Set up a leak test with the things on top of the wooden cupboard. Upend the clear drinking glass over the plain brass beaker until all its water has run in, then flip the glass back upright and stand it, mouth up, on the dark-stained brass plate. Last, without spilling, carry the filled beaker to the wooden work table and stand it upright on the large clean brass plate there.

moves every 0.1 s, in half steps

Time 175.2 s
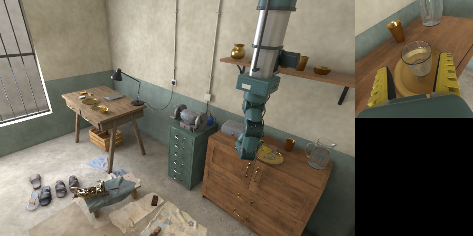C527 R683721572589544513515500401092e613681495

R568448551498502514500
R578460551498502512500
R582474549498502512500
R586486551498502512500
R586500551498502510500
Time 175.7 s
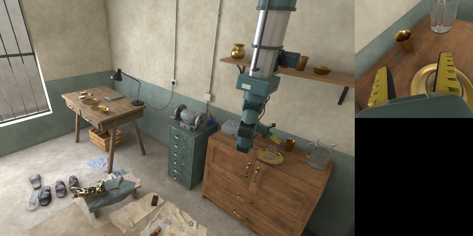C527 R704712585583555510513500401092e615684519

R580516547500500508500
R570530539500500506500
R552538528500500504500
R532536518
R516526508500500502500
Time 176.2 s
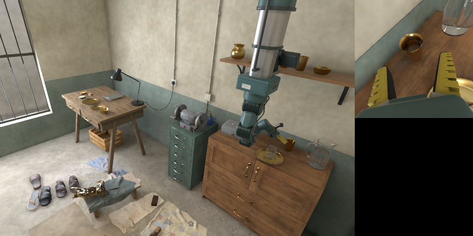C527 R721718595580559510512500401092e625685535

hold
hold
hold
hold
R510508502
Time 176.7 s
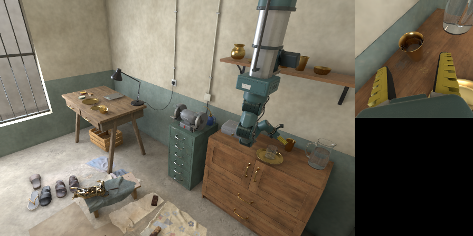C527 R722720595580560510512500401092e626685536

R522516502
R538526504
R548534504
R552536504500500498500
R550536504
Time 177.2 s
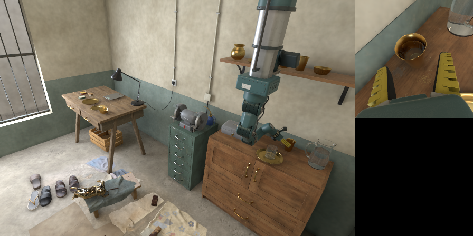C527 R732727597580559509512500401092e632685542

R546534504
R540530504
R534524504
R526522502
R520516502
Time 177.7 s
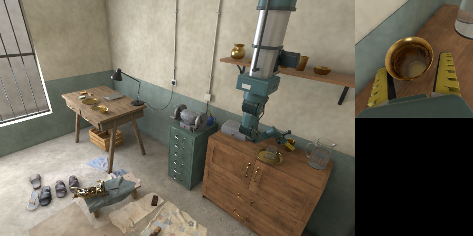C527 R743735598580559510512500401092e640684548

R512510502
R506502502e504506504
hold
hold
R500500500500500500460
